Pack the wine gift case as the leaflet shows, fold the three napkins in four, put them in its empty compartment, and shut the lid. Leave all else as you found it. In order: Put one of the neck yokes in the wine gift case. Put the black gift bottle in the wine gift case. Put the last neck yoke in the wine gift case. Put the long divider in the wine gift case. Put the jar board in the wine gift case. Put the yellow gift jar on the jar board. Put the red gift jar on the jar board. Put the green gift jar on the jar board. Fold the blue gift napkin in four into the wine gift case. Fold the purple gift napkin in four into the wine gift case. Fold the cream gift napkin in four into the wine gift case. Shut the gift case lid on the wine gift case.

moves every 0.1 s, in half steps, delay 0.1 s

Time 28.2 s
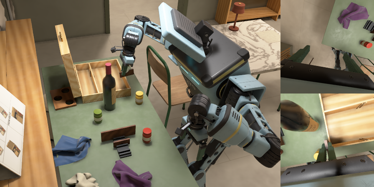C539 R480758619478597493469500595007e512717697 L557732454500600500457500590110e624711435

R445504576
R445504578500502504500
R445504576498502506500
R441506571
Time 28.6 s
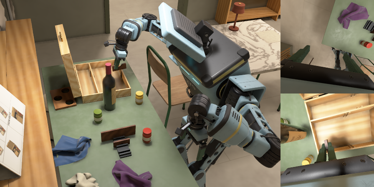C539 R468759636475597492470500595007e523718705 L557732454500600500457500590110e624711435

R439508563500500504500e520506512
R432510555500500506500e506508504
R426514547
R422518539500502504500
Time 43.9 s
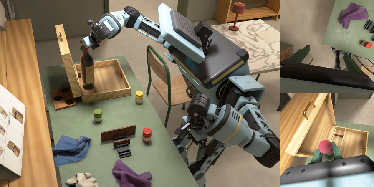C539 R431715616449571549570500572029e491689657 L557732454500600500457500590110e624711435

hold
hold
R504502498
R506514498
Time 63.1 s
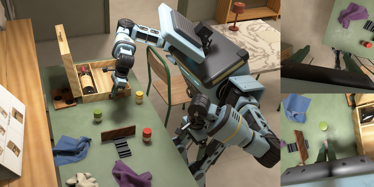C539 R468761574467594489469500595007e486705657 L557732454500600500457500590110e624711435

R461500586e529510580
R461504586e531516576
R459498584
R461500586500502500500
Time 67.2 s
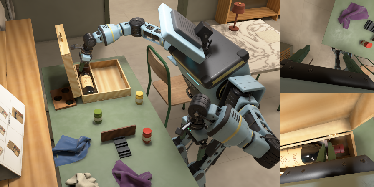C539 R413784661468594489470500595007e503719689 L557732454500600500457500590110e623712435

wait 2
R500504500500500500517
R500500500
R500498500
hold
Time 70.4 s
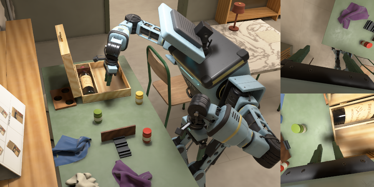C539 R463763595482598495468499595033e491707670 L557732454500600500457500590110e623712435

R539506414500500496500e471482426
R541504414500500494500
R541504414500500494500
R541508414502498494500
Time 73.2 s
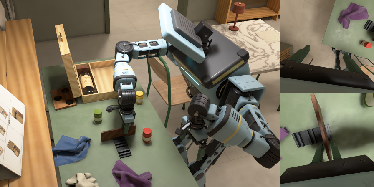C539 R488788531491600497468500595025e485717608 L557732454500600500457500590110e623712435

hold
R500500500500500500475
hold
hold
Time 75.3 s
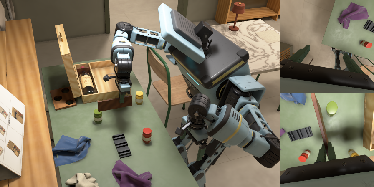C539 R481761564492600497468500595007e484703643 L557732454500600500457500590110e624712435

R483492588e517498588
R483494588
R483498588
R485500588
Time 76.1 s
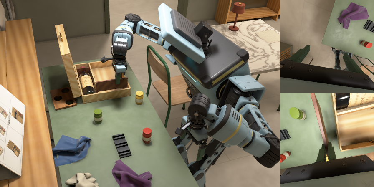C539 R475760603491600497469500595007e497708680 L557732454500600500457500590110e624712435

R485502588e549520566
R485500590
R485500588
R485502588
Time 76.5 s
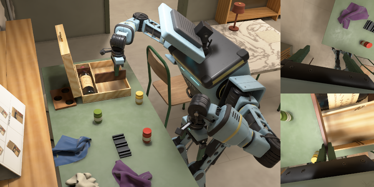C539 R472761623492600497469500595007e509713694 L557732454500600500457500590110e624712435

R485502588
R485502588
R483506588
R483508586500502502500
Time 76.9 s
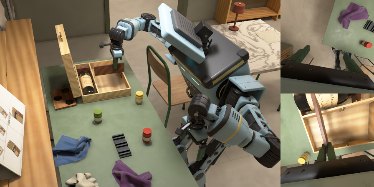C539 R469762642492600497469500595007e521718703 L557732454500600500457500590110e624712435

R479516584
R479524580
R481530564
R488532544
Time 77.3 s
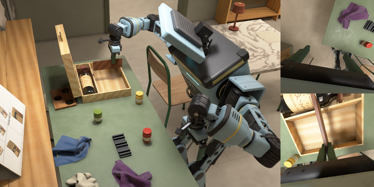C539 R465767659492600497470500595007e530721708 L557732454500600500457500590110e624712435

R494532520
R498530506
R498518500
hold
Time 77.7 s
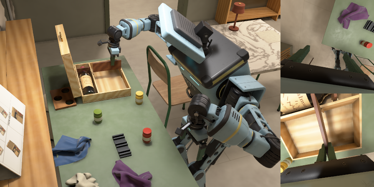C539 R464773662491600497470500595007e531722709 L557732454500600500457500590110e624712435

hold
hold
R504502498
R506506496500498500500
R504510498e502506498
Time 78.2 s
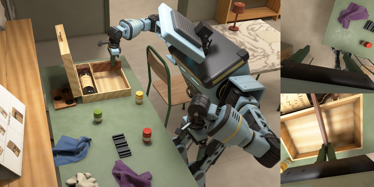C539 R465773662491600497469500595007e531722709 L557732454500600500457500590110e624712435

R502510498e500506498
R500506500e502506498
hold
hold
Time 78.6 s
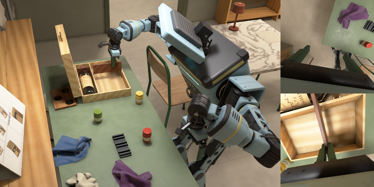C539 R465775661491600497469500595007e531723709 L557732454500600500457500590110e624712435

hold
R500502500
R500506500
R500508500
R500508500
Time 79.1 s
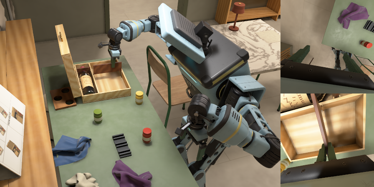C539 R465776661491600497469500595007e531723709 L557732454500600500457500590110e624712435

R500510500
R500510500
hold
hold
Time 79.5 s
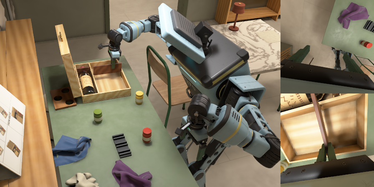C539 R465778662491600497469500595007e532723709 L557732454500600500457500590110e624712435

hold
R502506498
R502512498
R500516500
R500518500
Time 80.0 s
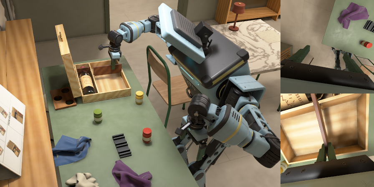C539 R465780662491600497470500595007e532723709 L557732454500600500457500590110e624712435

R500522498
R500522498
R500522500
R500522500
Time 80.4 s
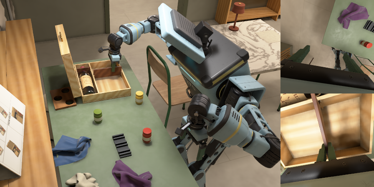C539 R465785662491600497469500595007e531723709 L557732454500600500457500590110e624712435

R500520500
R500518498
R500514498
R502508500
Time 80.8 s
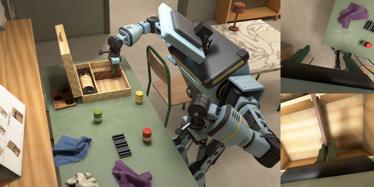C539 R465788661491600498469499595007e530723708 L557732454500600500457500590110e624712435

R502508500
hold
R502508500
hold
R502508500498500500519
R502504500
R500500500
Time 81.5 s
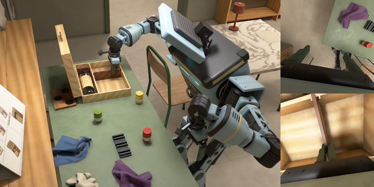C539 R465789661492600498470500595016e530723708 L557733454500600500457500590110e624712435

hold
hold
hold
hold
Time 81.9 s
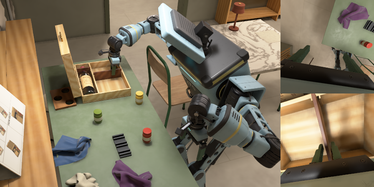C539 R465789661492600497469500595026e531723708 L557732454500600500457500590110e624712435

hold
R500484500
R498466500
R498448498
R498434498
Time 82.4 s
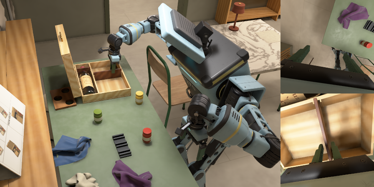C539 R464782661491600497469500595026e531722709 L557732454500600500457500590110e624712435

R498430498
R498432498
R498448498
R498468500
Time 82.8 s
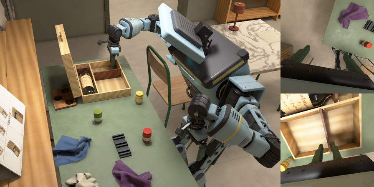C539 R464767661491600497470500595026e530721708 L557732454500600500457500590110e624712435

R498486500
hold
hold
hold
B504500500
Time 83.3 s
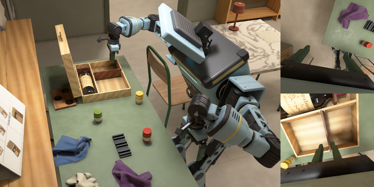C539 R464766661492600497470500595026e530721708 L557732454500600500457500590110e624712435

B516500500
B531500500
B540500500
B537500500
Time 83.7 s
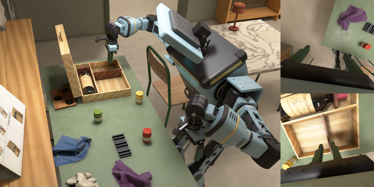C539 R456765657491600497470500595026e520721703 L549732450500600500457500590110e613712430

B524500500
hold
R510496506500500502500
hold
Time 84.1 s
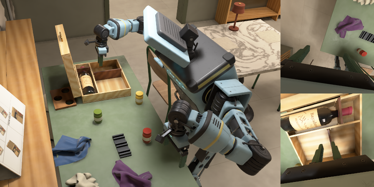C539 R447766653492600497470500595026e514721701 L540733446500600500457500590110e607712428

hold
hold
R500500498
R502498500
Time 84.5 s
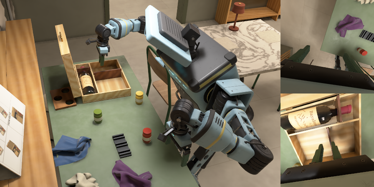C539 R448766653491600497470500595026e514721701 L541733446500600500457500590110e608712428

hold
hold
R500498480502494498497
R504494458504488494494
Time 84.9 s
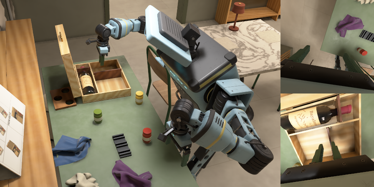C539 R448766653491600497469500595026e513721700 L541732447500600500457500590110e608712428

R507492438506482490500
R507490424508476490495
R505490416508474488500
R507490412508472488496
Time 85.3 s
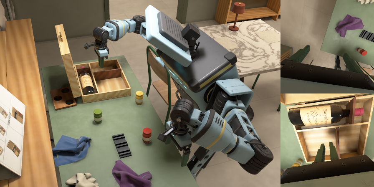C539 R449764639498600502455498589015e500717692 L541732446500600500457500590110e608712428

R507488410508472488500
R507488412508472488497e431474429 Le500500502
R507488410510472486500
R505486410510472488500
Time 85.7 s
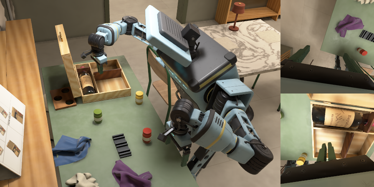C539 R450761619507599509437497577007e484712677 L541732447500600500457500590110e608712428

R505488412508472488500
R505490414508474488493
R499496422510472488500e457486412
R489504436512472490500e465486416
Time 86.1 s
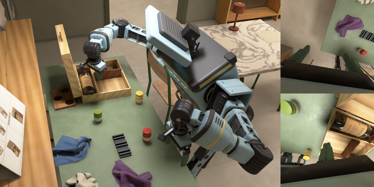C539 R451758599513597519422499562000e473709657 L541732447500600500457500590110e608712428

R478512456514472494500e475486426
R470518474516472496500e483482434 Le502502500
R464522480516472498500e489476434
R462524482516472498500e491484436
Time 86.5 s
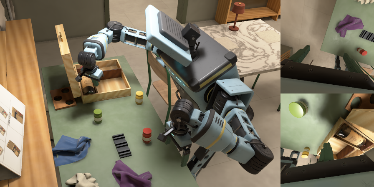C539 R445761591513594533410497544000e468705641 L541733447500600500457500590110e608712428

R460524484518472498500e493490434
R460524484518472500500e495490432
R460524482516472500500e497498436
R460524482516472498500e497510438
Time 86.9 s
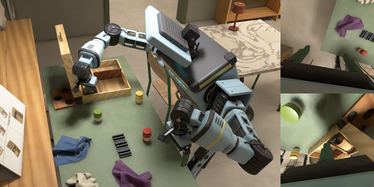C539 R437766587506588547403494523000e467703627 L541732446500600500457500590110e608712428

R460526482518472498500e499516438
R458526482518472500500
R460526482518472498500
R460524482518472498500
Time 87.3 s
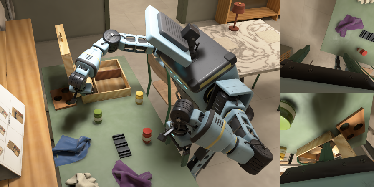C539 R428772583496580559400495501000e467708613 L541733446500600500457500590110e608712428

R458524482516470498500
R458524482516470498500
R460526488518472500500
R462528500518474500500
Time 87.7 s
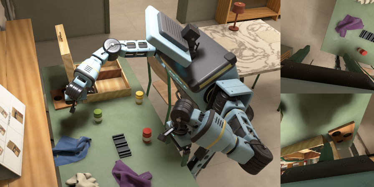C539 R419777579485572567402498479000e469715601 L541732446500600500457500590110e608712428

R460536526516480502500
R458542548516486506500
R462540556514490506500
R470534550510492504500
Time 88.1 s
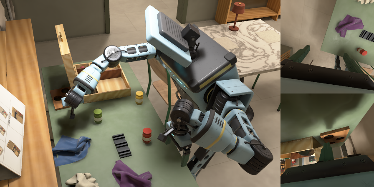C539 R410785586474562574406500466000e469722601 L541732447500600500457500590110e608712428

R478526540508494504500
R486518528506496504500
R494510514
R498504504
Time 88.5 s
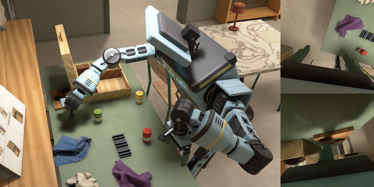C539 R405790594470558576407500463000e468725604 L541732447500600500457500590110e608712428

R500500500500498500500
hold
hold
R498502504
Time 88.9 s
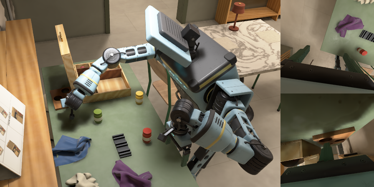C539 R405790594469557576408500462000e468724604 L541732446500600500457500590110e608712428

R498506506
R498510510
R496512512
R496514510
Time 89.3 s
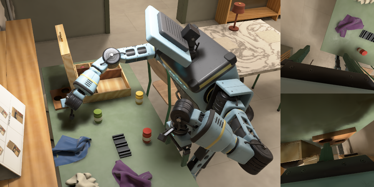C539 R405791595469558576408500462000e468726605 L541732446500600500457500590110e608712428

R498514508e500518506
R500516506e500522508
R500516504e500518502
R500512502e500514500
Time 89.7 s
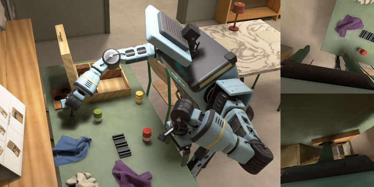C539 R404795597469558576408500462000e468729606 L541732447500600500457500590110e608712428

R498506500e500508498
hold
hold
hold
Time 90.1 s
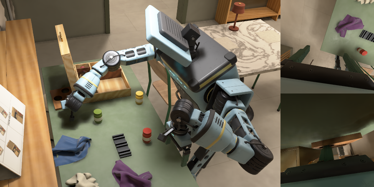C539 R404796597469557576408500462000e468730606 L541732446500600500457500590110e608712428

R504500492
R508500484
R512500476
R514500470
